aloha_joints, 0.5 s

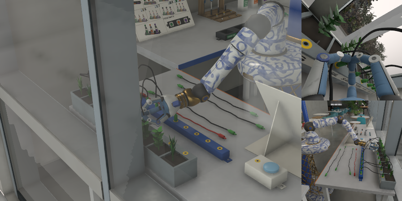R joints -36 75 -36 86 38 -44 75, 794 47 122, 97 -21 -13, -12 -86 49, 0, tips 0 -10 131, 1 2 132, -8 5 131. Torso joints 576. Base. Camera 1644 1354 1013, -50 -73 -47, -81 59 -5
[-0.630, 1.317, -0.626, 1.498, 0.663, -0.772, 1.313, 0.00, 0.000, -0.010, 0.131, 0.001, 0.002, 0.132, -0.008, 0.005, 0.131, 0.576, 0.000, 0.000, 0.000]

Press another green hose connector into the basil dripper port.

[-0.625, 1.346, -0.617, 1.477, 0.677, -0.775, 1.307, 0.14, 0.000, 0.008, 0.116, -0.023, -0.014, 0.102, 0.014, -0.008, 0.107, 0.576, 0.000, 0.000, 0.000]
